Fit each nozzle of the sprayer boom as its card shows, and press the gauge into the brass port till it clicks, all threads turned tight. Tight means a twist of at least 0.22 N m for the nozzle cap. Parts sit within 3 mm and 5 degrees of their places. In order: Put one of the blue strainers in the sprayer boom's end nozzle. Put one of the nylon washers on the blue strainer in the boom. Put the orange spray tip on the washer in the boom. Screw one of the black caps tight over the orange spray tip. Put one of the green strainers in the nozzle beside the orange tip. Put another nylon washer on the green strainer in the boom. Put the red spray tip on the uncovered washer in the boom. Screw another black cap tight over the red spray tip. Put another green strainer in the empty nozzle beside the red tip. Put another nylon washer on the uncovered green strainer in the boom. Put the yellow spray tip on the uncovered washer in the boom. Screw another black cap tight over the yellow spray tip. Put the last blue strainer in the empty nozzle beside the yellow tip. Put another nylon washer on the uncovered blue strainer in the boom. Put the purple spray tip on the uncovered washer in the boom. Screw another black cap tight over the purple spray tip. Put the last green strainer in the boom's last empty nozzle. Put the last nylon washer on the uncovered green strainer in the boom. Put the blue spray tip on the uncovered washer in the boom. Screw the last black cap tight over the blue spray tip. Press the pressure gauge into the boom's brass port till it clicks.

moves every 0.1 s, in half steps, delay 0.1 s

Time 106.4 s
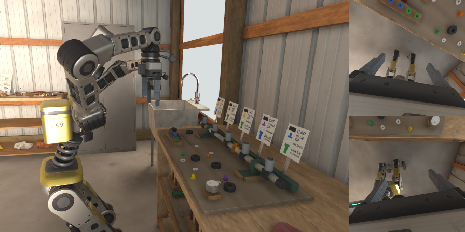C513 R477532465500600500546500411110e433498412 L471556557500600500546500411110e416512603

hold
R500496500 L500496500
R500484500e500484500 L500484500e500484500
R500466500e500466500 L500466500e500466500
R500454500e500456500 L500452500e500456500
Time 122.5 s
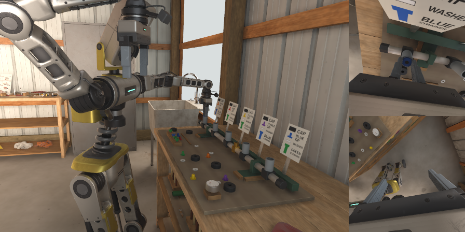C513 R474508404500600500480500402110e407474390 L553590636500600500523500403024e486527611

hold
hold
L500502500500500500512
hold
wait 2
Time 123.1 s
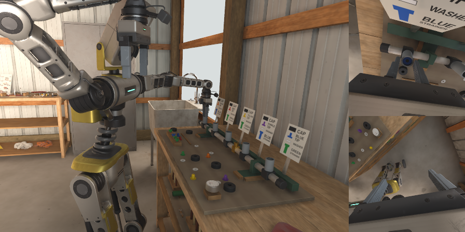C513 R474508404500600500480500402110e407474390 L553590636500600500524500403036e486527611

L500494493
L497478485
L489474461
L479486429
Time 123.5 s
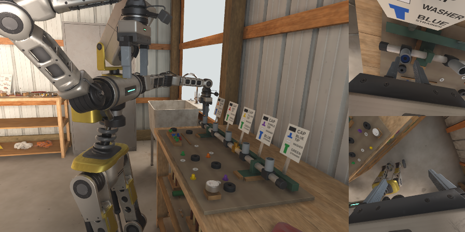C513 R474508404500600500480500402110e407474390 L552586632500600500523500403036e483526612

L473500406
L470508396
L470514392
L471518393
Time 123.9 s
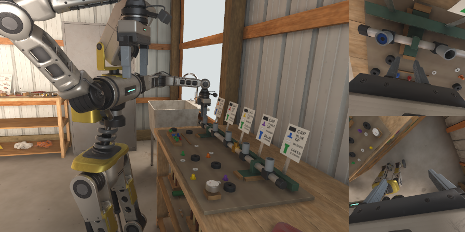C513 R474508404500600500480500402110e407474390 L546587611501600501523501403036e474528616

L471524393
L470528396
L471534398
L473542399
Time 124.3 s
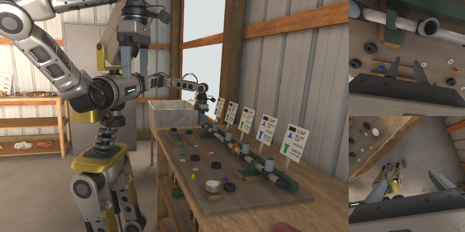C513 R474508404500600500480500402110e407474390 L540593588501600501523501403036e474529616

L472552405
L475562413e537500486
Re499498498 L480568431e540500484
L488566455
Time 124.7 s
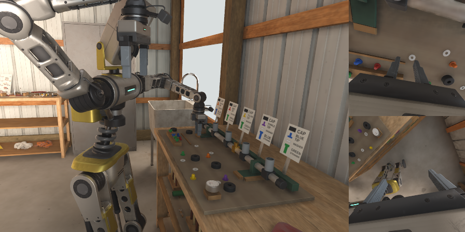C513 R474508404500600500480500402110e407473389 L534606570500600500523500403036e481529613

L494552477
L497534492
L500518500
hold
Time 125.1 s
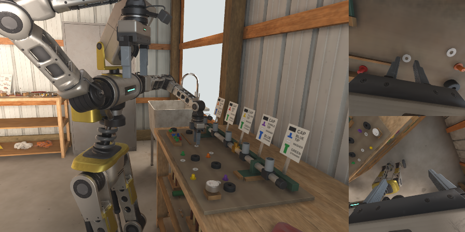C513 R474508404500600500480500402110e407474389 L534614567500600500524500403036e485530611

hold
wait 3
L500514500
L501524502
L500522500
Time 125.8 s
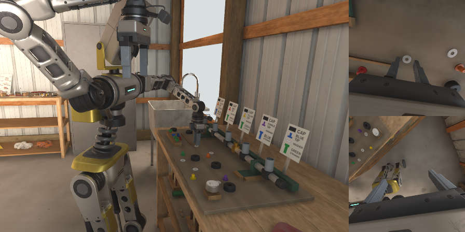C513 R474508404500600500480500402110e407474389 L534616567500600500523500403036e485531611

L500512500
hold
hold
hold
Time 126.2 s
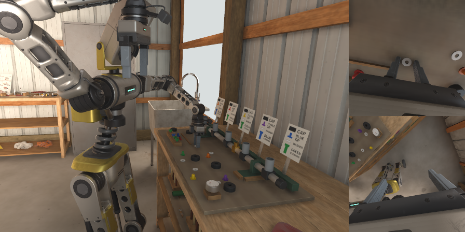C513 R474508404500600500480500402110e407474389 L534618567500600500523500403036e486531611

L500502500500500500485
hold
hold
hold
L500492500500500500496
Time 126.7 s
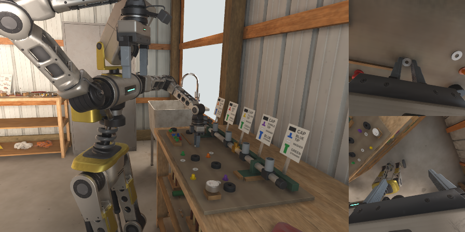C513 R474508404500600500480500402110e407474389 L534618567500600500523500403024e486531611

L500474500
L503452508
L505432521
L510424542
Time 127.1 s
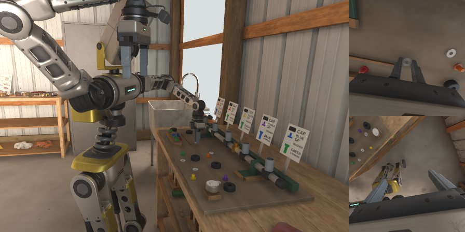C513 R474508404500600500480500402110e407474389 L534609569500600500523500403024e482530613

L517428562
L522438575
L525448583
L527456589
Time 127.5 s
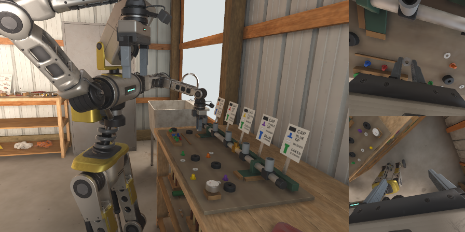C513 R474508404500600500480500402110e407474389 L539595584500600500523500403024e474528616

L527464594
L527470596
L528474598
L528478598
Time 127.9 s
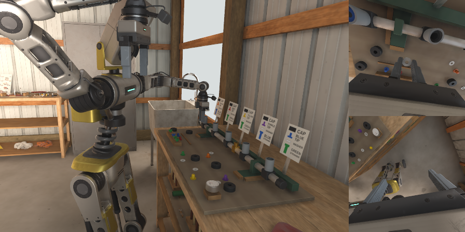C513 R474508404500600500480500402110e407474389 L545588605500600499523499403024e473528616

L528482598
L528488598
Re500502500 L529492600e542490483
L525502587
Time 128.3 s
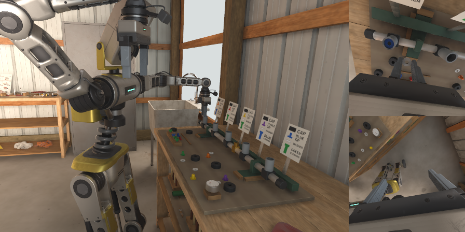C513 R474508404500600500480500402110e407474389 L550585626500600499523499403024e480527614

L520510567
L512520541
L507520517
L502516503
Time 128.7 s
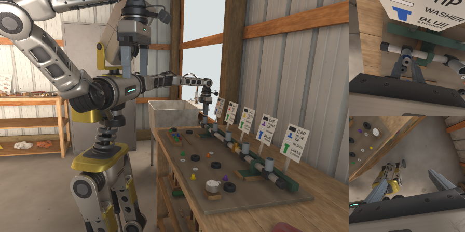C513 R474508404500600500480500402110e407474389 L553588636500600500523500403024e486527611

hold
L500502500
L500502500
hold
